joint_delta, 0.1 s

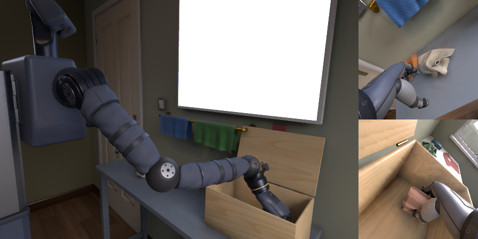R joints 17 41 8 61 2 -78 75, 447 -676 46, 1 5 -100, -9 -99 -5, 25, tips 15 28 125, 21 67 125, 4 68 126, -12 62 122, -28 65 109. L joints 42 48 -71 124 20 -75 67, 454 139 130, 0 -1 -100, -99 14 0, 73, tips 15 -3 125, 21 -91 126, 4 -91 125, -12 -92 122, -28 -93 108. Torso joints 799. Camera -224 -815 506, 77 62 -15, 63 -77 1

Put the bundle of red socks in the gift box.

R512504503472509515487499t500501500i500500500m500500500r500501500l500500500 L500500500500500500500501t500500500i500500500r500500500l501500500
